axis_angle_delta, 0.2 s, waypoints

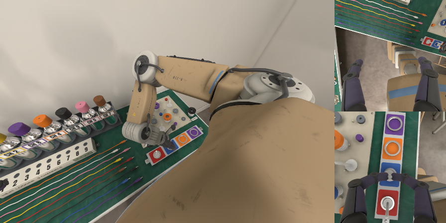R 223 -275 71, -11 -46 -88, -97 25 -1, 3, tips 0 -11 129, 0 9 130. L 294 184 448, 0 0 -100, 0 -100 0, 126, tips 0 75 146, 0 -74 147. Base. Head -49 51. Camera 67 -57 665, 41 -48 -77, -76 -65 0

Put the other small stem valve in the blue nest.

right position: -0.2 0.0 -1.3; rotation: 0.12 0.13 -0.98 3.1; gripper: 0.0; thumb: 0.0 0.5 -0.3; index: 0.0 -0.9 -0.5
left position: 0.0 -0.1 0.0
head: 0.1 0.0
